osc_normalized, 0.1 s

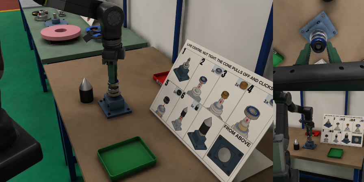R 444 -229 140, 0 0 -100, 82 58 0, 38. Base. Camera -135 -875 595, 63 58 -51, 68 -74 0

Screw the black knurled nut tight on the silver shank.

[0.000, 0.003, -0.003, -0.009, -0.008, 0.003, 1.00, 0.000, 0.000, 0.000]
